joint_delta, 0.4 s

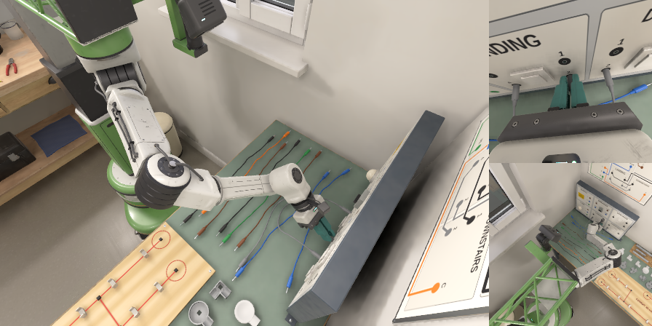R joints 26 89 -126 95 23 -55 -70, 1008 123 953, 76 0 -65, -1 -100 0, 10. Torso joints 472. Base. Camera 994 -226 1691, -39 43 -81, 76 65 -2

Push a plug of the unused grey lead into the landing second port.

R501499500502497498502513 B500500500
